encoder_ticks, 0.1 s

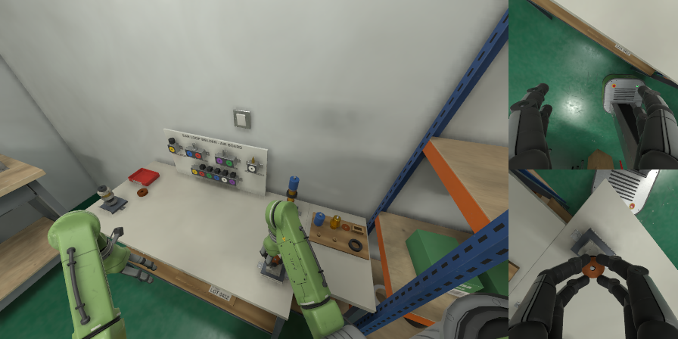R joints -12 -35 84 64 122 146 26, 422 -124 107, 0 0 -100, -30 95 0, 7, tips 19 -11 146, 18 12 146, -18 13 146, -18 -14 146. L joints 27 -36 95 59 74 -163 137, 394 354 167, 0 0 -100, 0 -100 0, 126, tips 18 74 147, 18 -74 147, -18 -74 147, -18 74 147. Torso joints 735. Base. Camera 118 -10 774, 78 -9 -62, -12 -99 0
1912,1646,2998,2771,3433,3708,2342,7,19,-11,146,18,12,146,-18,13,146,-18,-14,146,2350,1636,3125,2724,2885,191,3607,126,18,74,147,18,-74,147,-18,-74,147,-18,74,147,735,0,0,2048

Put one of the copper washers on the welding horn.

1913,1649,2980,2781,3443,3695,2351,0,18,-11,146,18,10,145,-18,12,145,-18,-11,146,2350,1636,3125,2724,2885,191,3607,126,18,74,147,18,-74,147,-18,-74,147,-18,74,147,735,0,0,2048
